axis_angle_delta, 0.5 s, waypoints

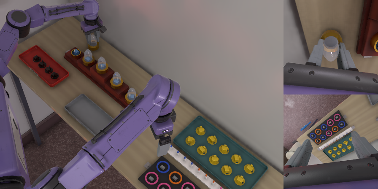R 520 -212 415, 0 0 -100, 0 100 0, 94. L 536 591 44, 0 0 -100, -98 -22 0, 34. Base. Camera 260 -685 1323, 24 55 -80, 94 -35 5

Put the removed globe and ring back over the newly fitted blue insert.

right position: 0.0 0.0 0.0
left position: -7.5 -4.3 12.8; rotation: 0.27 0.81 0.52 0.1; gripper: 3.1
base: 0.0 0.0 0.0
